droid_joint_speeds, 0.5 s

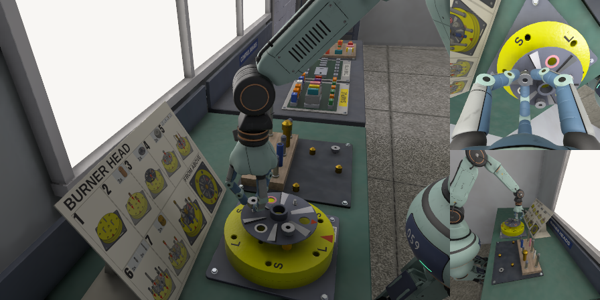R joints 5 20 108 1 45 -169, 452 -44 975, 1 -1 -100, -96 29 -1, 22, tips 0 -18 146, 16 10 146, -17 9 146. Torso joints 282. Base. Camera 542 529 1448, -5 -86 -51, -99 9 -5

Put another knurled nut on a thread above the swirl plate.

[0.00, 0.04, 0.01, 0.00, -0.04, 0.64, 0.95, 0.000, 0.000, 0.000, 0.000, 0.000, 0.000, 0.000, 0.000, 0.000, 0.000, 0.000, 0.000, 0.000]
